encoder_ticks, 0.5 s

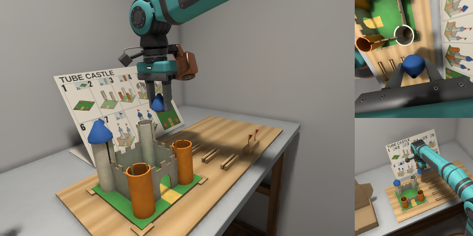R joints 3 0 103 0 77 95, 647 -32 169, 0 -1 -100, 99 -14 0, 50. Camera 292 397 313, 54 -78 -32, -83 -55 -7
2082,2044,3225,2044,2924,3127,50

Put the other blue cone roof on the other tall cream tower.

2010,2047,3226,2050,2921,3197,48
